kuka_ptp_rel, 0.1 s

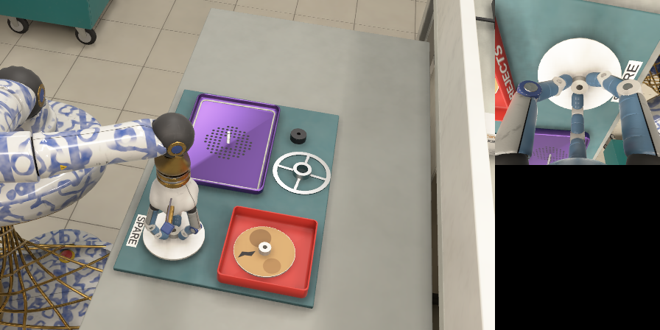R joints 106 68 98 107 -67 90 -131, 337 -324 37, 0 0 -100, -70 72 0, 22, tips 0 -16 147, 19 11 146, -16 10 147. Torso joints 434. Base. Camera 229 -1126 1057, 20 67 -72, 97 -23 6

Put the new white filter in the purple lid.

GRIP(5.8)
SET_thumb({thumb_x 0.0, thumb_y -4.8, thumb_z 0.1})
SET_middle({middle_x -4.2, middle_y 2.8, middle_z -0.8})
